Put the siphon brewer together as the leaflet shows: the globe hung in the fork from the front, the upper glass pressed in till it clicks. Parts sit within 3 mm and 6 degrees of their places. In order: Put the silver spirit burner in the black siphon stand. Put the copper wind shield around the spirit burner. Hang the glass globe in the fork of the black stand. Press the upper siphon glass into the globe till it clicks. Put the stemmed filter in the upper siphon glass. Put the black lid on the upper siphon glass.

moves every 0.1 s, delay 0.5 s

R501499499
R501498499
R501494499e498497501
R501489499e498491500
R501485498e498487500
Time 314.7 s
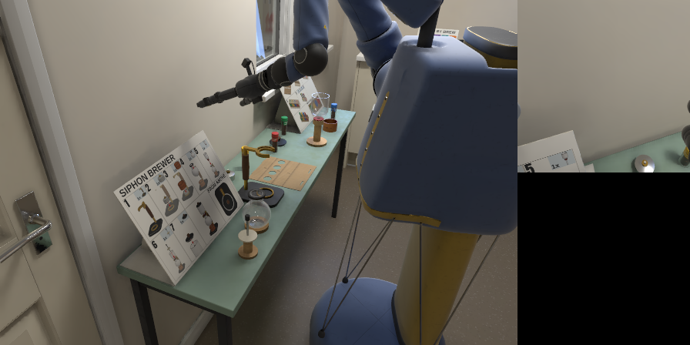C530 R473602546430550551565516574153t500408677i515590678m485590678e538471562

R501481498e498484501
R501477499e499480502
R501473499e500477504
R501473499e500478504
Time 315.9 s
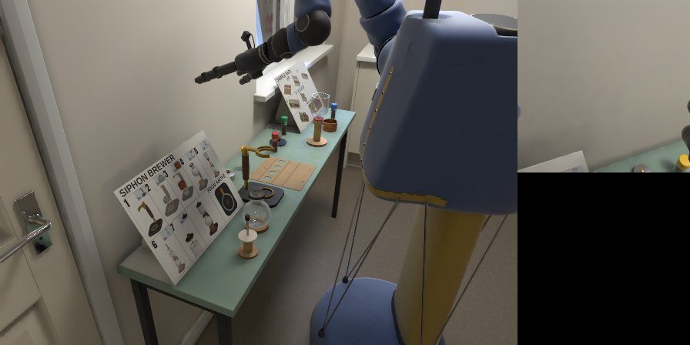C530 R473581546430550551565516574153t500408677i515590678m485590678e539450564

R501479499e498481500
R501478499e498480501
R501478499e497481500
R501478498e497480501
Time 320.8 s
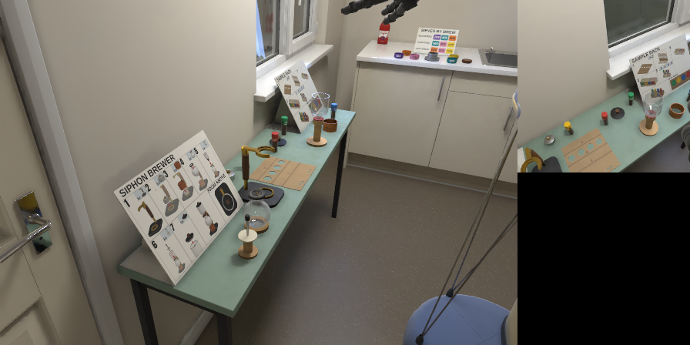C530 R585537561446550568583516554153t500408677i515590678m485590678e652406560

hold
R493505500496503502500t500504500i500496500m500496500e500500497
R487512502491507505500t500512500i500488500m500488500e502498490
R479520503484513511500i500489500m500489500e500499488
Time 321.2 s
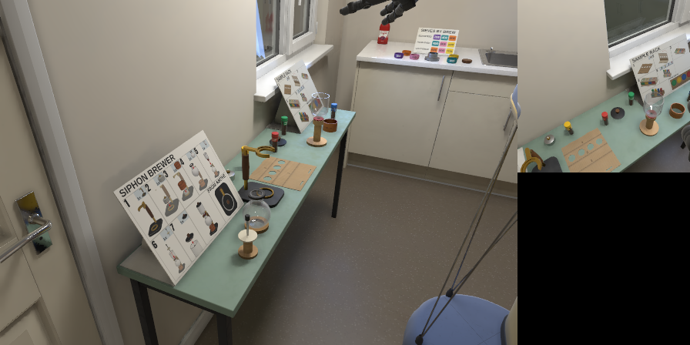C530 R585537561446550568583516554153t500408677i515590678m485590678e652405559

R472525504477519516500t500510499i500490499m500490499e490508508
R468529506473523519500t500507499i500490499m500490499e478519532
R466532509471525520500t500506500i500489500m500489500e473526546
R466533510471526521500t500506500i500488500m500488500e474529547
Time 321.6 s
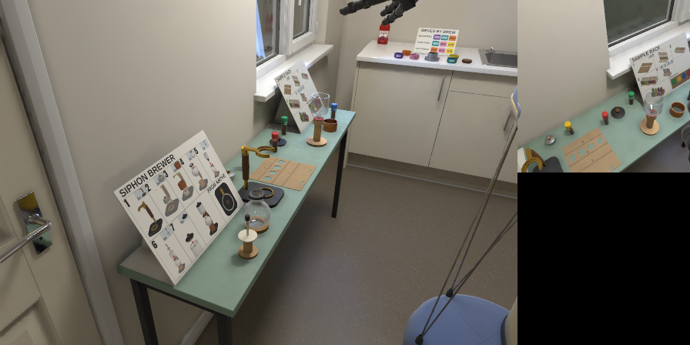C530 R583539562447552567584520550153t500411677i515587679m485587679e652405557

R468532508472526520500t500507500i500488500m500488500e476530546
R473527505476523517500t500508500i500488500m500488500e478534549
R477523503479521515500t500508500i500495500m500495500e480535548
R477523503480521514500t500508500i500495500m500495500e483533542
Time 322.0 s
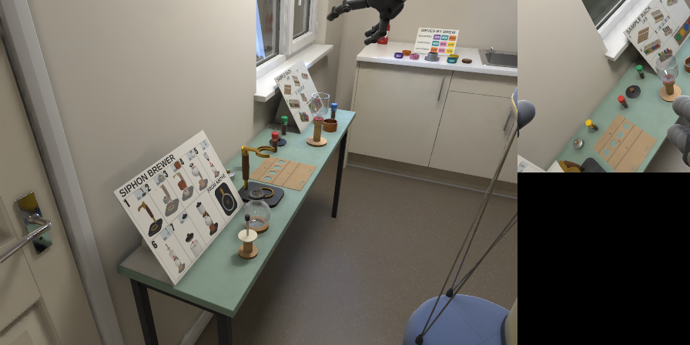C530 R571551564453562563585552512125t500425676i515572678m485572678e645412565

R473527505478524515500t500509500i500496500m500496500e484535540
R470532506475528516500t500501500i500499500m500499500e485540543
R468534507474530517500t500505500i500493500m500493500e486544545
R468534507473531516500t500502500i500499500m500499500e487546544
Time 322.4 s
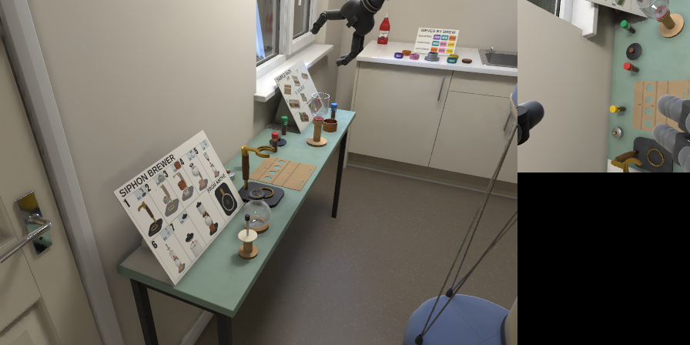C530 R557565568458573554563567460102t500433677i515557678m485557678e635425583

R469534506473531515500t500504500e490547543
R469534505474532515500t500506500i500497500m500497500e491550542
R470534505474532514500t500502500i500501500m500501500e493552540
R469534505473532513500e495553538
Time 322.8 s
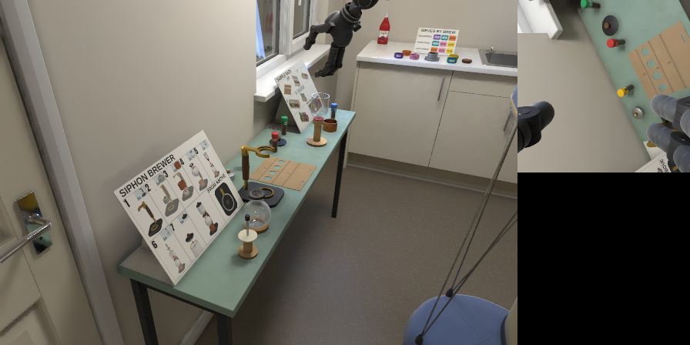C530 R545578570460580544525556421092t500440677i515554678m485554678e628441600

R469534504473533512500t500499500
R470534504473533512500
R470534504474533511500e500558531
R470534504473533510500e501558527
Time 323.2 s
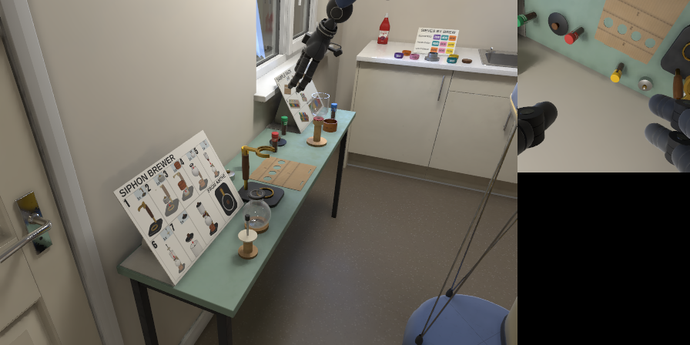C530 R531593573460587531472521406083t500446677i515551678m485551678e624460616

R469534503473533509500e502560524
R470534504472534508500e504561522
R470533504472534507500
R470533504472534507500
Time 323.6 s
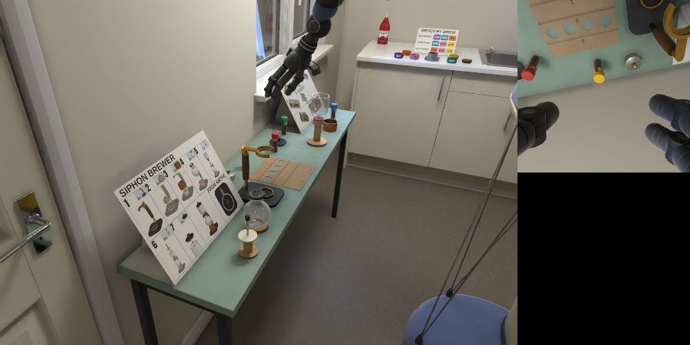C530 R518609575458589517430479432085t500446677i515553678m485553678e622483629

R470534504471534506500e507565513
R470535504470534506500e507563508
R470534501472532505500
R471535497473528505500
